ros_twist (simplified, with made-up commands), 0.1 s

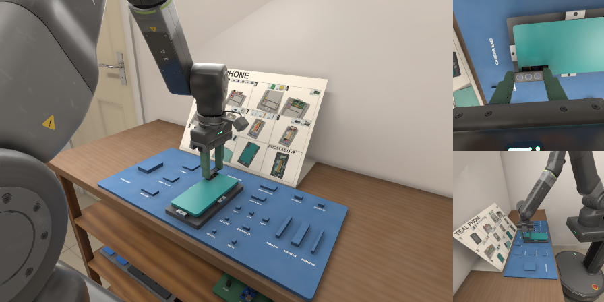R 544 84 54, 1 0 -100, -99 10 -1, 45. Camera 44 -223 384, 80 43 -43, 48 -88 1

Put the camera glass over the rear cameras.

twist: {linear: {x: -0.021, y: -0.006, z: 0.004}, angular: {x: 0.00, y: 0.00, z: 0.00}}
gripper: {position: 0.039}
